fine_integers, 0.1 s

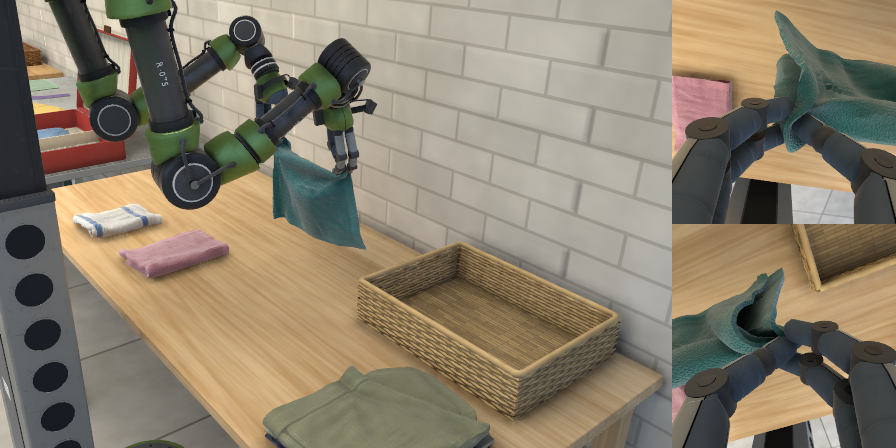R 480 -226 333, 15 -3 -99, -25 -97 -1, 0, tips 0 0 143, 12 9 145, -12 0 145. L 477 28 332, 6 0 -100, 11 -99 0, 0, tips 0 14 144, 12 -2 145, -12 -3 146. Base. Camera -325 -1239 777, 56 72 -41, 79 -61 2
47968,-22610,33261,30979,-3902,2380,0,0,26,14286,1152,851,14538,-1151,-11,14507,47669,2771,33186,31349,1799,976,0,0,1385,14390,1152,-156,14520,-1151,-321,14614,0,0,0

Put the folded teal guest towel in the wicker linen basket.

48679,-21042,31490,31234,-3537,1950,23,0,2165,12874,1152,-915,13643,-1152,-1805,13459,48282,4374,31430,31199,3027,995,0,0,-1116,13073,1151,1654,13478,-1152,1681,13502,-2,11,2
